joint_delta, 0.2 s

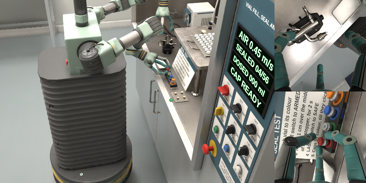R joints 104 -23 -134 105 -161 126 122, 492 9 43, 81 -43 -40, -31 27 -91, 28, tips 0 -20 147, 20 8 146, -22 10 146. L joints 83 46 -62 82 -137 137 -121, 533 295 145, -7 -23 -97, -28 -93 24, 121, tips 0 68 147, 59 -34 147, -59 -34 147. Torso joints 252. Base. Camera -28 -1459 1093, 18 76 -62, 98 -22 1

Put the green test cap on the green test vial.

R500500500500500500500499t500498500i498502501m504501500 Lt500500499i500501500m500500500 B500500500
